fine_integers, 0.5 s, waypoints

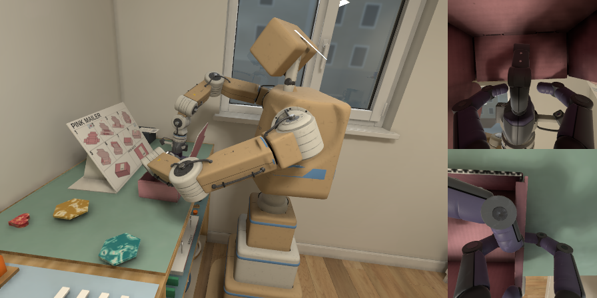R 447 -107 29, 9 -1 -100, -4 -100 1, 4, tips 0 -14 128, 0 7 130. L 444 -106 95, -4 -96 -28, 100 -4 0, 44, tips 0 31 130, 0 -30 131. Base. Camera 181 823 530, 5 -93 -37, -99 -9 8
44713,-10680,2947,31305,-606,1403,406,0,-1391,12834,0,675,12984,44406,-10642,9523,14481,13900,-10838,4439,0,3092,12974,0,-3007,13080,0,0,0

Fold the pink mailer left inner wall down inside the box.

44680,-10648,2933,31329,-610,1402,0,0,11,12001,0,-1911,10589,44474,-10467,8134,14221,13655,-11051,4437,0,3089,12974,0,-3011,13072,-2,1,-1
